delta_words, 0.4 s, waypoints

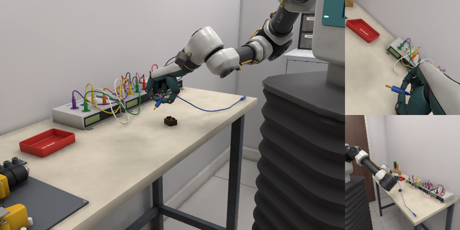R -38 299 955, -13 99 8, -88 -15 45, 0, tips 18 35 106, 19 56 108, 7 45 63, -10 43 56, -22 42 51. Base. Camera 390, 0 33 94, 100 1 0

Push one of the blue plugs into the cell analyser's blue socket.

R left 36 up 16 away 73 tipaway 15 cw 2 tipright 6 close 1t500505498i500494497m500500500r500501500l501499500 B500500500
